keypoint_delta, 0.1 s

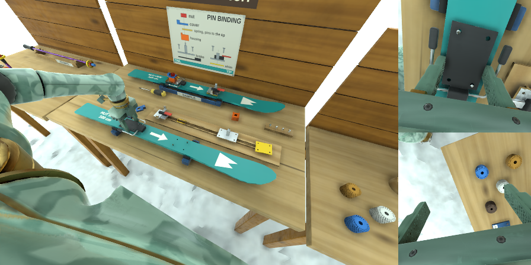R 523 320 78, 0 100 -1, 49 1 87, 110. L -318 521 479, -1 100 -1, 40 1 92, 55. Base. Head 28 51. Camera 577, 0 77 64, 100 0 0

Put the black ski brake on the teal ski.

R500500500 L500500500506501514494501487
